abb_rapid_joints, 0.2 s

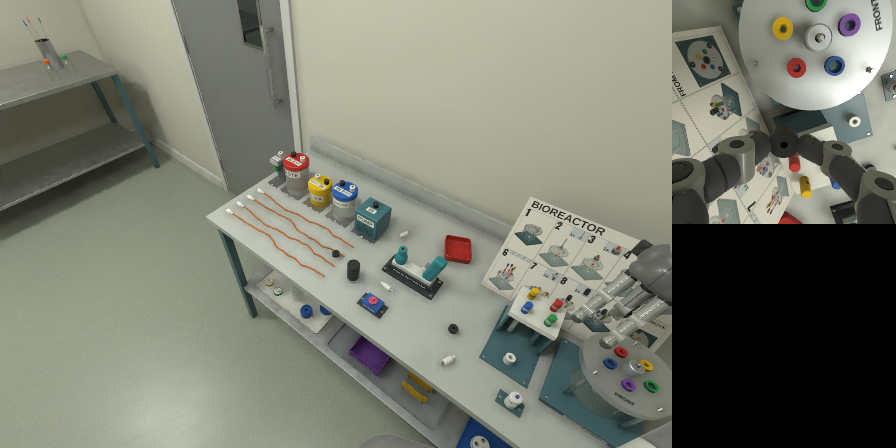R joints 57 33 33 94 -39 69 -171, 542 -312 248, 0 0 -100, -69 73 0, 20, tips 0 -23 175, 30 126 155, 0 20 177, -30 126 156. Torso joints 787. Base. Camera 18 179 878, 67 20 -72, 28 -96 0
MoveAbsJ [57.1,33.4,32.8,93.8,-39.3,69.3,-170.7], vmax, fine, tool0;
g_MoveTo 20.5;
Set_thumb [0.0,-23.4,175.1];
Set_index [30.3,126.3,155.4];
Set_middle [0.0,20.4,177.2];
Set_ring [-30.3,126.2,155.5];
Set_torso [786.6];
Set_base [0.0,0.0,0.0];

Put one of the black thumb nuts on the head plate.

MoveAbsJ [65.4,39.4,41.1,91.8,-48.5,70.6,-172.2], vmax, fine, tool0;
g_MoveTo 5.2;
Set_thumb [0.0,-15.8,172.8];
Set_index [30.3,126.6,155.2];
Set_middle [0.0,9.6,173.5];
Set_ring [-30.3,126.5,155.2];
Set_torso [787.5];
Set_base [-0.1,0.0,0.0];
